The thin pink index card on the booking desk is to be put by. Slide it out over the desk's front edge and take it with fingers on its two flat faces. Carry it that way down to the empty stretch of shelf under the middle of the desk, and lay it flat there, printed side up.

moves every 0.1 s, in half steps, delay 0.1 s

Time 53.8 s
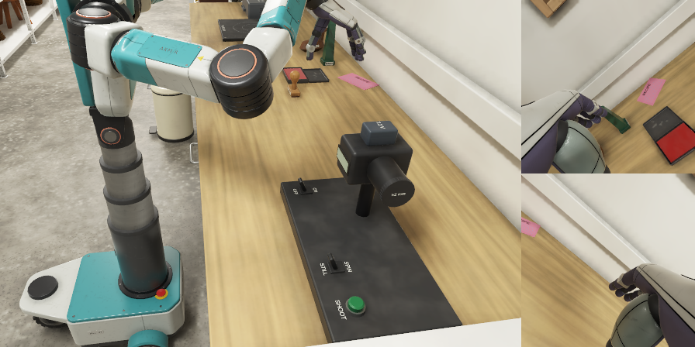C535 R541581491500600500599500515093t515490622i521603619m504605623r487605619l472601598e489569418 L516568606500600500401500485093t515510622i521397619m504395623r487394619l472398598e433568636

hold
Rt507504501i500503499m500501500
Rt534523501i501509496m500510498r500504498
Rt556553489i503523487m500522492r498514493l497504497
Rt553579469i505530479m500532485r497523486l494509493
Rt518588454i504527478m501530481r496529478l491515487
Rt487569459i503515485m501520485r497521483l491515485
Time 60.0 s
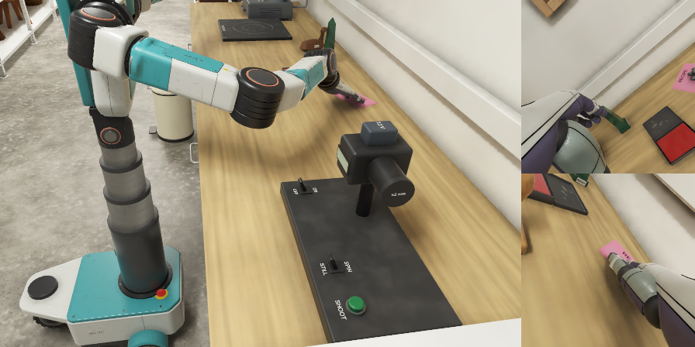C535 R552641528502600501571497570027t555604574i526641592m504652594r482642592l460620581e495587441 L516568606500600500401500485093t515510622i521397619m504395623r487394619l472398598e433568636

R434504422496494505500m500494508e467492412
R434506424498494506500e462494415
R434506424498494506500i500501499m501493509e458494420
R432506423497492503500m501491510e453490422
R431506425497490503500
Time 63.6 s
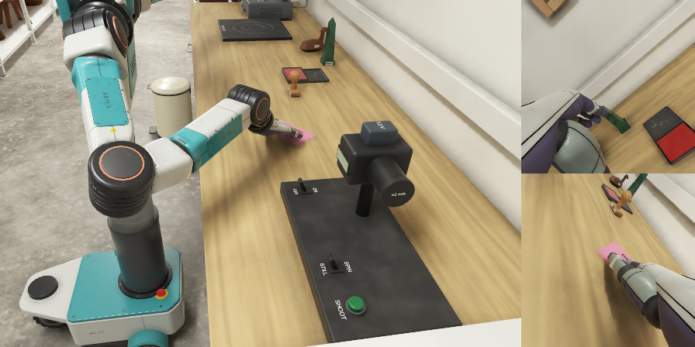C535 R503641472502600503554497584026t555604574i527641591m504649597r482641593l460620581e440599385 L516568606500600500401500485093t515510622i521397619m504395623r487394619l472398598e433568636

Re486574540
Re494550530
Rm502489511
hold
hold
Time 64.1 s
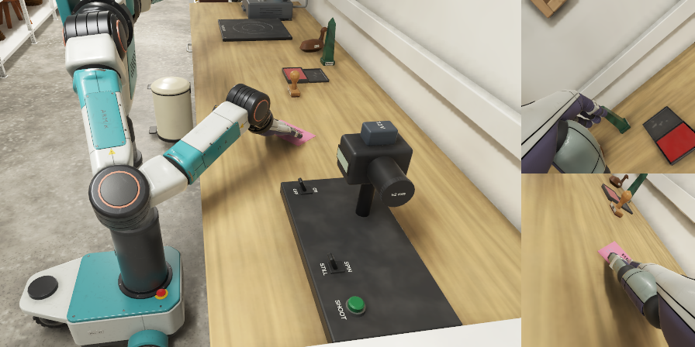C535 R503641472502600503554497584026t555604574i527641591m504650597r482641593l460620581e436613392 L516568606500600500401500485093t515510622i521397619m504395623r487394619l472398598e433568636

R489508488494498504500
R479508476
R463508460494496504500m502488511
R450508449494494504500e446450460
R442508441494492504500e431458467
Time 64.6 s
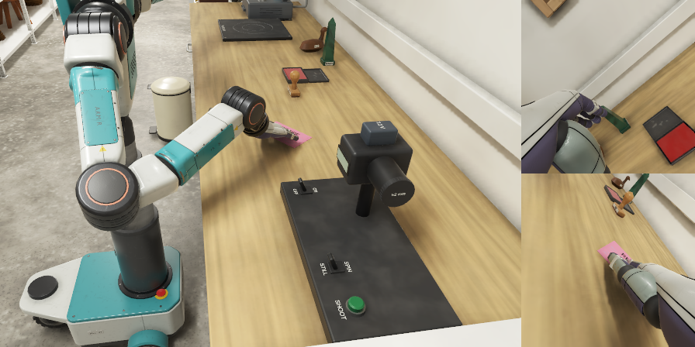C535 R499641467502600503553497585026t555604574i527641591m505650597r482641593l460620581e431608387 L516568606500600500401500485093t515510622i521397619m504395623r487394619l472398598e433568636

R437508438494492504500m502487512e414486485
R433508432494492504500e403504500
R428508426494492506500e396508508
R425506423492490506500
R425504423492490506500m501488512
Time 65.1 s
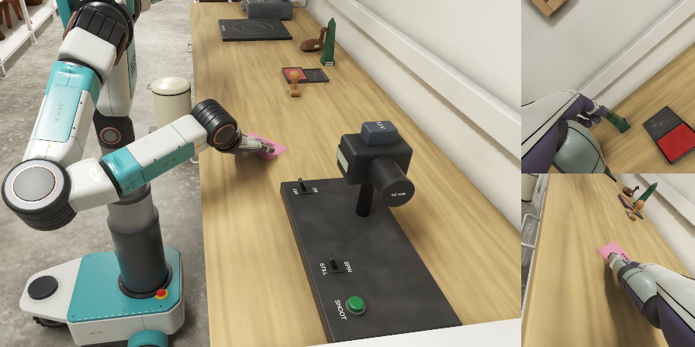C535 R485641453502600503548496588026t555604574i527641591m505649597r482641593l460620581e405606384 L516568606500600500401500485093t515510622i521397619m504395623r487394619l472398598e433568636

R432504429494490506500
R441504439494492504500m501488512
R453504452492494504500m501488512
R467504467
R483504481m501489511
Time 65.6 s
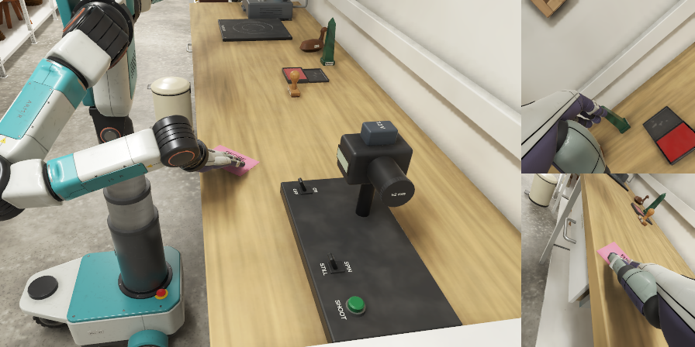C535 R467640434502600503541496591026t555604574i527641591m504648598r482641593l460620581e382607392 L516568606500600500401500485093t515510622i521397619m504395623r487394619l472398598e433568636

R493506489494498506500m501490510
R496506494m501491510
Rm501491510
Rm501491510
R495506496m501487512
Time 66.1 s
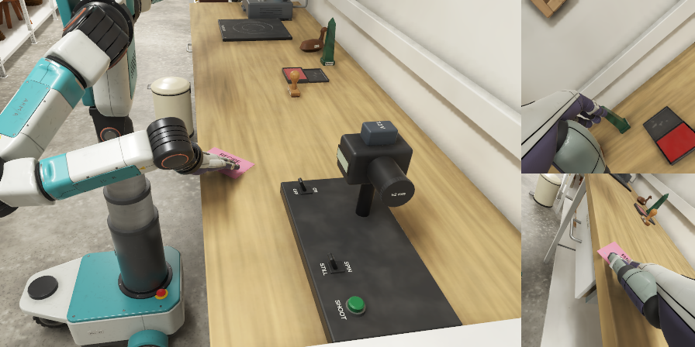C535 R465640432501600503540497591026t555604574i527641591m504649598r482641593l460620581e380607392 L516568606500600500401500485093t515510622i521397619m504395623r487394619l472398598e433568636

R491506495
R481506493m502488511
R473504493m502492508
R468504493m503492508
R468506493m503493507e474506519
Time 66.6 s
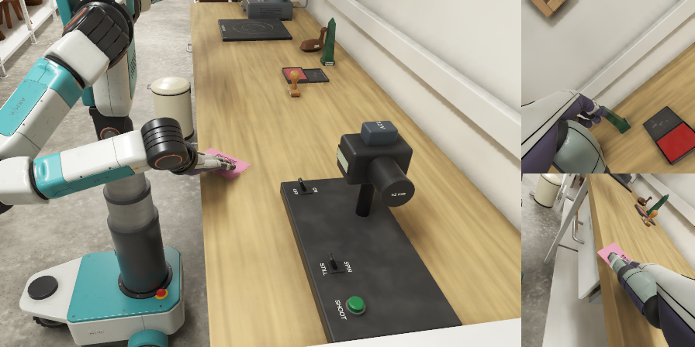C535 R462640432501600503541497591026t555604574i527641591m503648599r482641593l460620581e376607394 L516568606500600500401500485093t515510622i521397619m504395623r487394619l472398598e433568636

R475506493m503493507e482516521
R482504496e492516516
R490500499e498508506
R494494498m503493507
R499480496496502505500m503493507
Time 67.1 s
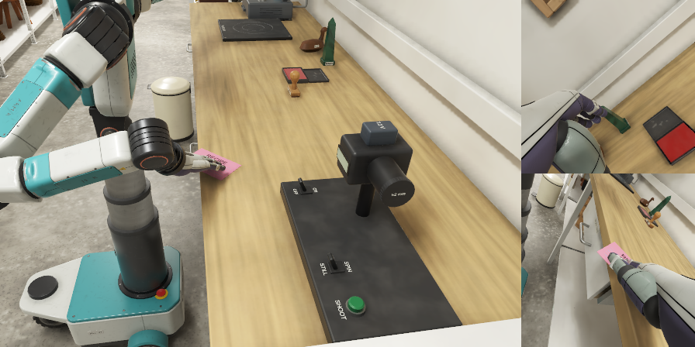C535 R457640431501600502541498591026t555604574i527641591m504648598r482641593l460620581e372610399 L516568606500600500401500485093t515510622i521397619m504395623r487394619l472398598e433568636

R501468492497506508500m502495505
R503456484501512515500m500501500
R504450478503518520500m498505495
R504454478504518518500m498506493
R502466482504514514500
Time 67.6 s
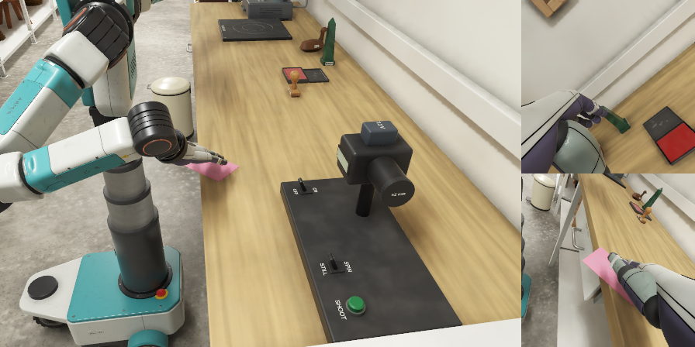C535 R457631428491600503549501587024t555604574i527641591m506645603r482641593l460620581e376607394 L516568606500600500401500485093t515510622i521397619m504395623r487394619l472398598e433568636

R501480490504508508500m499503496
Rm499501498
hold
R500500500
Rl500500499
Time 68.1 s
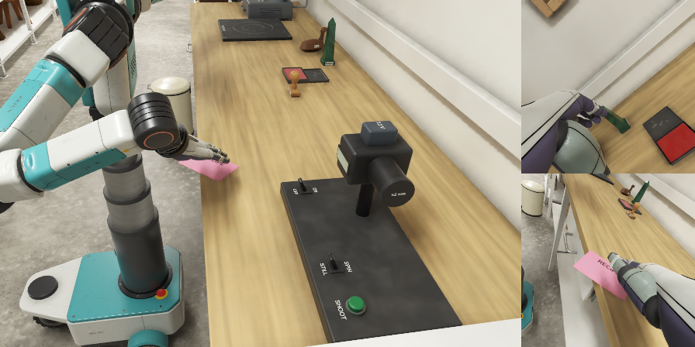C535 R457626425485599507554503584026t555604574i527641591m504650597r482641593l460620581e379605392 L516568606500600500401500485093t515510622i521397619m504395623r487394619l472398598e433568636

Rt506496502i499497503m500499501
Rt521476515i498488513m500492509r501497504l501499501
Rt519447533i496479520m500483516r502488513l502497504
Rt494421545i496472522m500466522r504477520l506491511
Rt449409536i496473516m500465518r504474519l510483516
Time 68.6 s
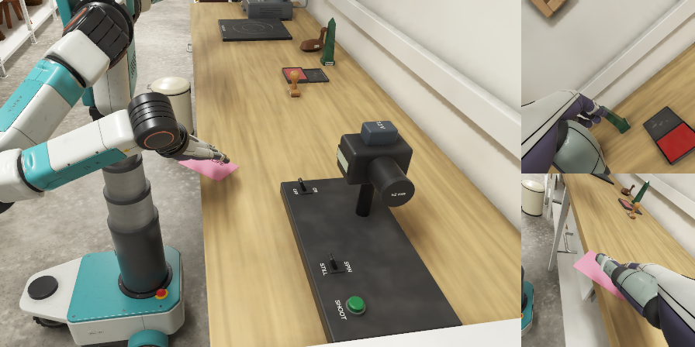C535 R457626425485599507554503584037t573584588i525631602m504642605r483638597l461619582e379605391 L516568606500600500401500485093t515510622i521397619m504395623r487394619l472398598e433568636

Rt446435518i498482509m500473510r503476515l508488511
Rt460464503m500486504r502485508
Rt484483497r501491504l502496503
Rt491493497i500498501l502496503
R498498499501504503500t494498498m500499500r500497500l502496503
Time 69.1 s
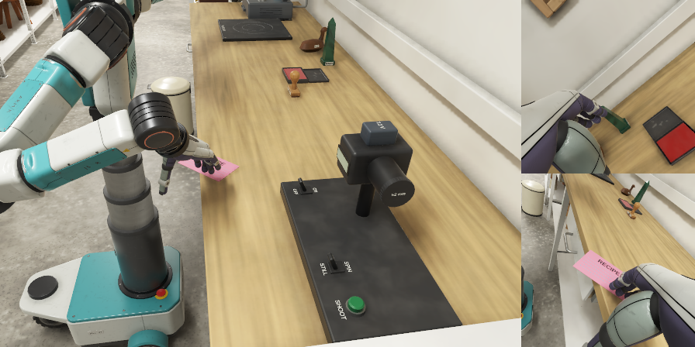C535 R457626425485599507554503584093t521495625i521604619m504606623r487607619l470604597e379605391 L516568606500600500401500485093t515510622i521397619m504395623r487394619l472398598e433568636

R497500501500506506500t496509501i500495502m500497501r500496500l501496502
R495500502502510511500t499501500i500499501m500498500r500498500l500499501
R492500504505516515500t500501500i500499500m500499500r500497500l500498501
R490500505508522520500t500512501i500494502m500496500r500497500l500498501
R489500507508524524500t500498499i500498501m500500499r500498500l500501500
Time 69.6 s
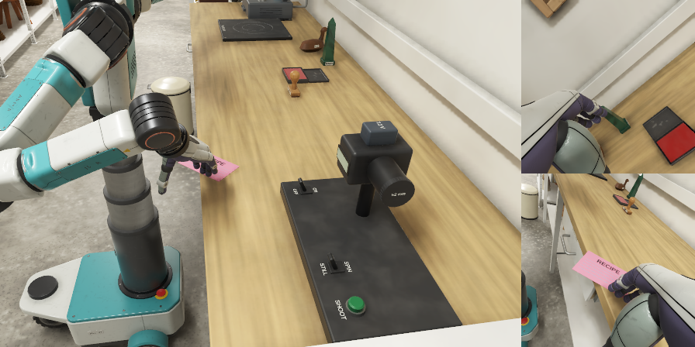C535 R456626426478597510561506579092t515495623i521601620m504603623r488602619l472600600e379604391 L516568606500600500401500485093t515510622i521397619m504395623r487394619l472398598e433568636

R489500507508526526500t500500499m500497500r500496500l500499500e501506503
R489502507508526524500t500497498i500499500m500496499e500520511
R487502506508526524500i500496501m500495500r500496500l500498501e497512509
R487502506508526526500t500503500i500497501m500495500r500497500l500497502
R487502506508526526500t500504500i500499500m500494500r500496500l500496502
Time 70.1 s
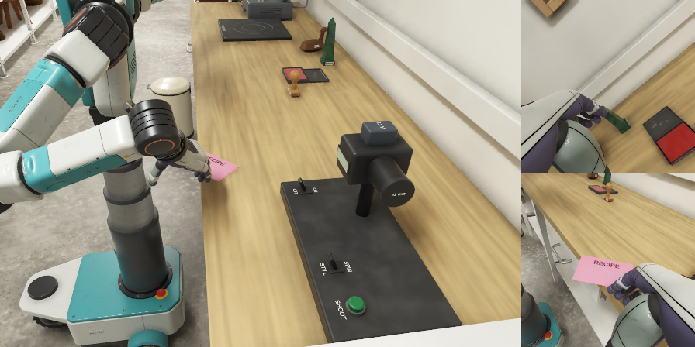C535 R453626428460588525576516563085t515498622i521597621m504598623r488597620l472598600e378605392 L516568606500600500401500485093t515510622i521397619m504395623r487394619l472398598e433568636

R487502506508528524500t500505500i500498501r500496500l501496502
R490504505508528524500i500496501m500495500r500496500l500499501
R490506503508526526500t500504500i500495501m500496500r500497500
R493508502508526526500t500504500i500495501m500496500r500497500l500497501
R496510501508526524500i500496501m500497500r500497500e494502504
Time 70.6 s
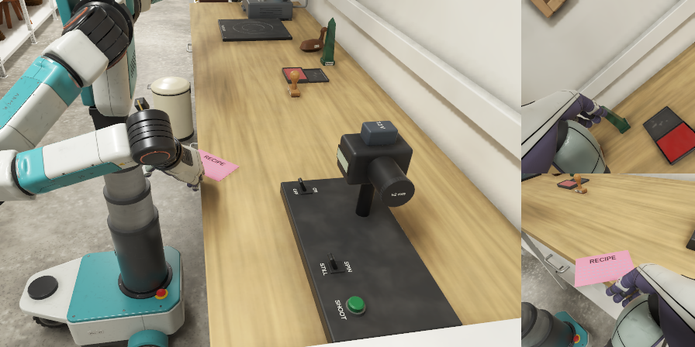C535 R449627430449574543584532544073t515503622i521592622m504591623r488591620l472594602e375603393 L516568606500600500401500485093t515510622i521397619m504395623r487394619l472398598e433568636

R494510500508526524500t500503500i500495500m500496500r500496500e495508509
R494510500508526526500t500503500i500496500r500496500e491504507
R494510500508526526500i500496500m500496500r500496500l500497501
R494510500508526524500t499503500i500497500m500497500r500497500l500495502e492506510
R494510500508526524500t499503500i500497500m500496500r500496500e489512513
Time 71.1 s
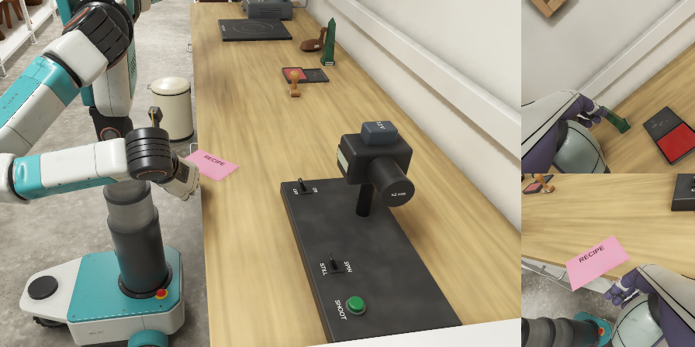C535 R447629431446557562582550526062t516508622i521585623m504586623r488586619l472590604e373603394 L516568606500600500401500485093t515510622i521397619m504395623r487394619l472398598e433568636

R493510502508526524500t500503500i500497500l500495502
R493510502508526526500t500503500i500497500m500496500r500496500l500498501
R493510502508526526500t500503500i500497500l500496501
R494510500508526524500t500503500i500496500m500496500r500496500l501496501e487514519
R494510500508526524500t500504500l501496501e488528528
